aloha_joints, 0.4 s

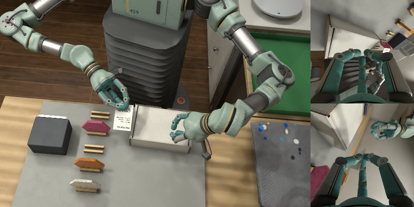R joints 68 40 -89 130 14 -35 90, 460 51 956, 46 86 -23, 33 7 94, 0, tips 0 -7 146, 6 4 146, -5 5 147. L joints 74 55 -62 92 -103 108 -17, 493 248 958, -7 -56 -83, 94 -31 13, 9, tips 0 13 146, 10 -6 146, -11 -6 146. Torso joints 309. Camera 948 272 1854, -51 -12 -85, -31 95 6
[1.297, 0.966, -1.074, 1.612, -1.799, 1.884, -0.302, 0.07, 0.000, 0.013, 0.146, 0.010, -0.006, 0.146, -0.011, -0.006, 0.146, 1.184, 0.705, -1.559, 2.265, 0.247, -0.610, 1.563, 0.00, 0.000, -0.007, 0.146, 0.006, 0.004, 0.146, -0.005, 0.005, 0.147, 0.309]

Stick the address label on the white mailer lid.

[1.295, 0.967, -1.073, 1.613, -1.798, 1.882, -0.301, 0.07, 0.000, 0.013, 0.146, 0.011, -0.006, 0.146, -0.011, -0.007, 0.147, 1.144, 0.385, -1.563, 2.217, 0.343, -0.954, 1.694, 0.00, 0.000, 0.003, 0.140, -0.005, -0.003, 0.138, 0.009, -0.005, 0.137, 0.310]
